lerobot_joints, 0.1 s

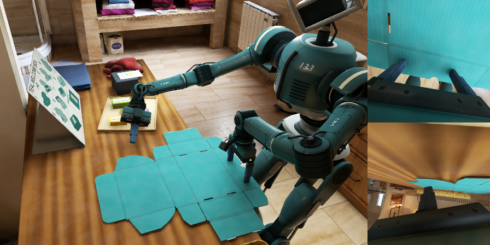R joints 56 27 -44 50 -77 62 -92, 658 -157 47, 33 78 -53, -93 20 -30, 0. L joints 85 31 -105 122 -104 77 -87, 331 80 12, 0 0 -100, 1 -100 0, 110. Torso joints 406. Base. Camera 831 822 778, -30 -78 -55, -94 34 3
{"right_j1.pos": 55.7, "right_j2.pos": 27.1, "right_j3.pos": -44.2, "right_j4.pos": 49.7, "right_j5.pos": -77.4, "right_j6.pos": 61.9, "right_j7.pos": -91.6, "right_grip.pos": 0, "left_j1.pos": 85.1, "left_j2.pos": 31.0, "left_j3.pos": -105.5, "left_j4.pos": 121.6, "left_j5.pos": -103.5, "left_j6.pos": 77.0, "left_j7.pos": -86.5, "left_grip.pos": 100, "t1.pos": 405.9, "forward.pos": 0.0, "left.pos": 0.0, "turn_left.pos": 0.0}

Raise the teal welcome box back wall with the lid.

{"right_j1.pos": 57.1, "right_j2.pos": 23.2, "right_j3.pos": -42.8, "right_j4.pos": 40.3, "right_j5.pos": -74.4, "right_j6.pos": 61.7, "right_j7.pos": -85.4, "right_grip.pos": 0, "left_j1.pos": 83.9, "left_j2.pos": 30.7, "left_j3.pos": -106.3, "left_j4.pos": 120.8, "left_j5.pos": -105.1, "left_j6.pos": 76.3, "left_j7.pos": -86.5, "left_grip.pos": 100, "t1.pos": 405.9, "forward.pos": -0.1, "left.pos": -0.1, "turn_left.pos": 0.0}
